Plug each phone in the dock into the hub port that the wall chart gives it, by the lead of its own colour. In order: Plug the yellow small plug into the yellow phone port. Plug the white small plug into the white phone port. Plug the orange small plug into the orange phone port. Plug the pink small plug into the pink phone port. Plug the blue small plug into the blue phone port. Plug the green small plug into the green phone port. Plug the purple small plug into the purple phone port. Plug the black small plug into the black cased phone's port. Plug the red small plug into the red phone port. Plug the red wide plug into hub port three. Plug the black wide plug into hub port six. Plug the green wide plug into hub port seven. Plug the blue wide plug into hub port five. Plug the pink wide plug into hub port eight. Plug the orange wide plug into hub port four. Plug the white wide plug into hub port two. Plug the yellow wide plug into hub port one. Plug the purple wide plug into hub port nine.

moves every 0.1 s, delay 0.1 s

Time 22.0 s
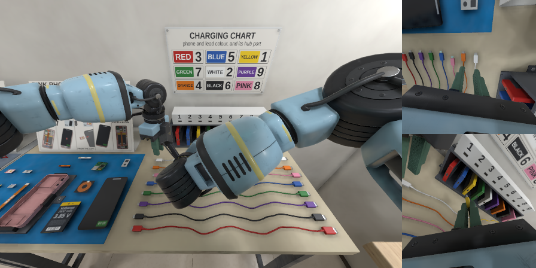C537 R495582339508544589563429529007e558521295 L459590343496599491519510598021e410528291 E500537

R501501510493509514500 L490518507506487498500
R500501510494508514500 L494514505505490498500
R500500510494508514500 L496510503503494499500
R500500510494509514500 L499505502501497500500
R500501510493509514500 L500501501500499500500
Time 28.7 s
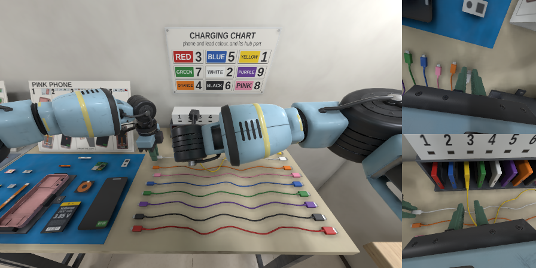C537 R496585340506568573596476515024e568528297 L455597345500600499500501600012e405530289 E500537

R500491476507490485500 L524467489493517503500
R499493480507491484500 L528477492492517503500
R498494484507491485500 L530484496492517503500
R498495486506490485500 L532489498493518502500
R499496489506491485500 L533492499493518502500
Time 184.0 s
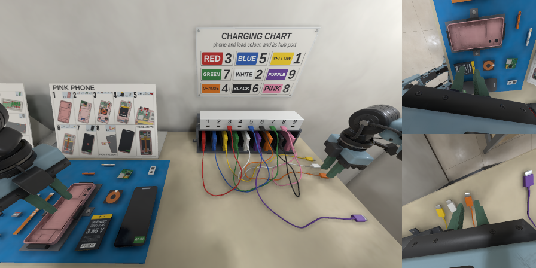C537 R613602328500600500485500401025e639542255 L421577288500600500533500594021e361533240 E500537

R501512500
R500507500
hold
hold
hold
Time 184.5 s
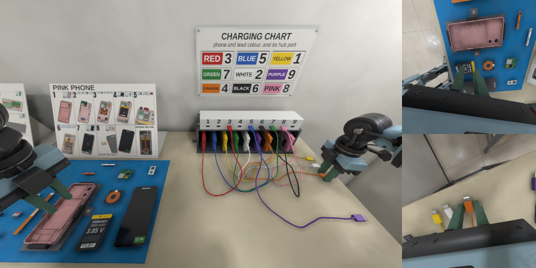C537 R613607328500600501485501401025e639544255 L421577288500600500533500594021e361533241 E500537

hold
R500502500499500500475
hold
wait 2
R499494499
R499480499
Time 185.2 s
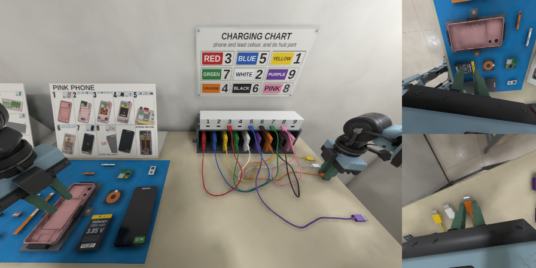C537 R613607328500600500485500401016e638544255 L421577288500600500533500594021e361533241 E500537

R496467501500495500500
R490463503500488500500
R486464505500483501500
R485468506500482501500e493487509
R485472506500482500500e492486511
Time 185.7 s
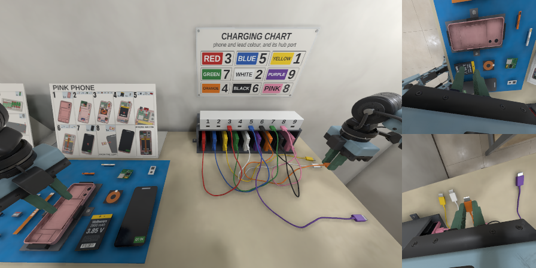C537 R609591329500600500500500400016e637540257 L421577288500600500533500594021e361533241 E500537

R485474506500481500500
R484475506500481500500
R482477507500482500500
R481480507500482500500
R480483508500482501500
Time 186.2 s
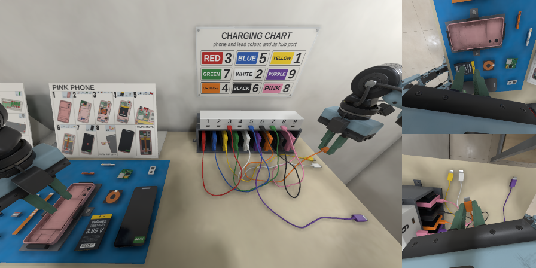C537 R600576332500600500535500406016e633533263 L421577288500600500533500594021e361533240 E500537

R479486508500482501500
R477489509500482500500
R475492509500482500500
R474495510500481500500
R473497510500481500500
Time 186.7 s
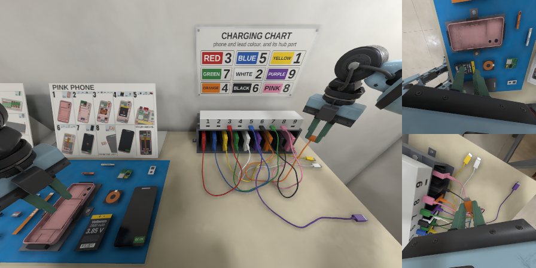C537 R588569336500600500565500424016e626530271 L421577288500600500533500594021e361533240 E500537

R472499511500482500500e482494516
R471501511500482500500
R470502511500482501500
R470503511500482501500
R471502511500482500500
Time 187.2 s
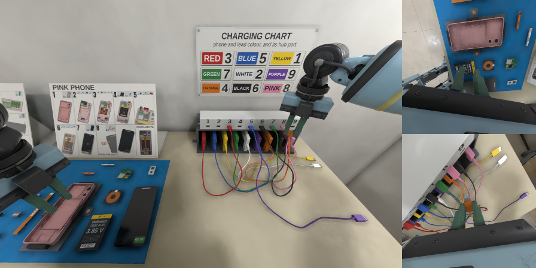C537 R572569342500600500587500452016e616528280 L421577288500600500533500594021e361533240 E500537

R471501511500482500500
R470501511500482500500
R471502510500482500500
R473502510500483501500
R478501509501486501500
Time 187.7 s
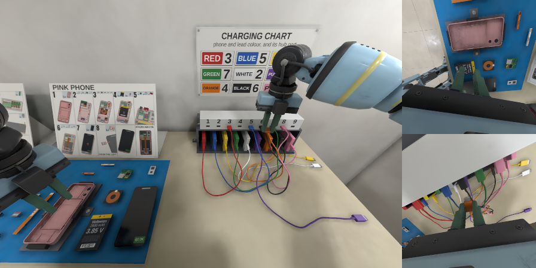C537 R555570348500600500599500488016e600529289 L421577288500600500533500594021e361533240 E500537

R484500506501490500500
R491500503500495500500
R497500501500498500500
hold
hold
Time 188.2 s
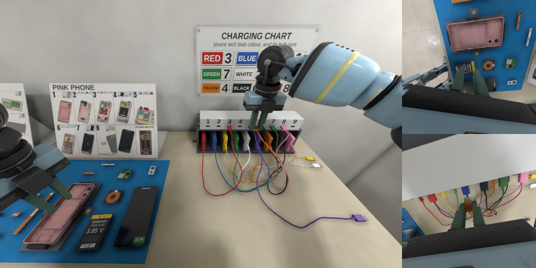C537 R549570351500600500600500501016e596529291 L421577288500600500533500594021e361533240 E500537

hold
hold
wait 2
R490503501
R480506503
R477509505
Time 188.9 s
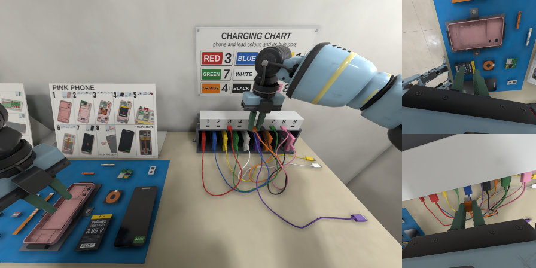C537 R544571351500600500600500501016e593529292 L421577288500600500533500594021e361533240 E500537

R481511507
R487509508
R492507508
R497504509
R499502510
